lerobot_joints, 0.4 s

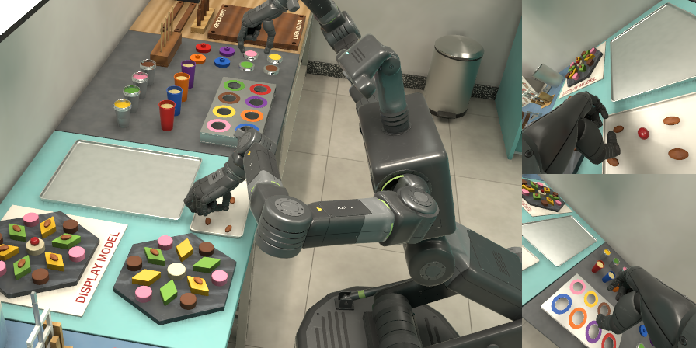R joints 146 75 -76 110 -85 104 -143, 440 -364 266, -1 0 -100, 100 -1 -1, 32, tips 15 14 124, 15 79 126, 6 44 74, -10 40 66, -21 39 59. L joints 123 29 -97 115 65 -89 99, 542 69 37, 0 0 -100, -98 -20 0, 14, tips 18 -26 107, 18 -67 107, 6 -43 74, -10 -40 66, -21 -39 59. Torso joints 94. Base. Camera 515 1382 1139, -6 -80 -60, -100 2 7
{"right_j1.pos": 146.3, "right_j2.pos": 74.9, "right_j3.pos": -76.0, "right_j4.pos": 110.5, "right_j5.pos": -84.5, "right_j6.pos": 104.0, "right_j7.pos": -143.4, "right_grip.pos": 33, "right_thumb_x.pos": 14.6, "right_thumb_y.pos": 14.3, "right_thumb_z.pos": 124.3, "right_index_x.pos": 15.0, "right_index_y.pos": 78.9, "right_index_z.pos": 125.7, "right_middle_x.pos": 6.0, "right_middle_y.pos": 43.8, "right_middle_z.pos": 73.8, "right_ring_x.pos": -10.2, "right_ring_y.pos": 39.9, "right_ring_z.pos": 66.1, "right_little_x.pos": -21.1, "right_little_y.pos": 39.3, "right_little_z.pos": 59.3, "left_j1.pos": 123.0, "left_j2.pos": 28.7, "left_j3.pos": -97.5, "left_j4.pos": 115.1, "left_j5.pos": 64.5, "left_j6.pos": -89.0, "left_j7.pos": 98.6, "left_grip.pos": 15, "left_thumb_x.pos": 17.5, "left_thumb_y.pos": -26.0, "left_thumb_z.pos": 106.8, "left_index_x.pos": 17.6, "left_index_y.pos": -67.5, "left_index_z.pos": 107.4, "left_middle_x.pos": 6.2, "left_middle_y.pos": -43.3, "left_middle_z.pos": 73.9, "left_ring_x.pos": -10.3, "left_ring_y.pos": -39.8, "left_ring_z.pos": 65.9, "left_little_x.pos": -21.4, "left_little_y.pos": -39.5, "left_little_z.pos": 59.3, "t1.pos": 93.8, "forward.pos": 0.0, "left.pos": 0.0, "turn_left.pos": 0.0}

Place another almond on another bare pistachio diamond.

{"right_j1.pos": 146.1, "right_j2.pos": 75.0, "right_j3.pos": -76.2, "right_j4.pos": 110.6, "right_j5.pos": -84.6, "right_j6.pos": 103.8, "right_j7.pos": -143.4, "right_grip.pos": 33, "right_thumb_x.pos": 14.8, "right_thumb_y.pos": 14.0, "right_thumb_z.pos": 124.3, "right_index_x.pos": 15.0, "right_index_y.pos": 78.8, "right_index_z.pos": 125.7, "right_middle_x.pos": 5.8, "right_middle_y.pos": 43.9, "right_middle_z.pos": 73.5, "right_ring_x.pos": -10.3, "right_ring_y.pos": 39.9, "right_ring_z.pos": 66.1, "right_little_x.pos": -21.6, "right_little_y.pos": 39.1, "right_little_z.pos": 59.6, "left_j1.pos": 120.1, "left_j2.pos": 28.3, "left_j3.pos": -100.5, "left_j4.pos": 115.5, "left_j5.pos": 60.6, "left_j6.pos": -87.0, "left_j7.pos": 101.1, "left_grip.pos": 7, "left_thumb_x.pos": 17.5, "left_thumb_y.pos": -31.0, "left_thumb_z.pos": 105.8, "left_index_x.pos": 17.6, "left_index_y.pos": -62.5, "left_index_z.pos": 107.4, "left_middle_x.pos": 6.3, "left_middle_y.pos": -43.3, "left_middle_z.pos": 74.0, "left_ring_x.pos": -9.9, "left_ring_y.pos": -39.9, "left_ring_z.pos": 65.5, "left_little_x.pos": -21.1, "left_little_y.pos": -39.4, "left_little_z.pos": 59.2, "t1.pos": 94.7, "forward.pos": 0.1, "left.pos": 0.1, "turn_left.pos": 0.0}
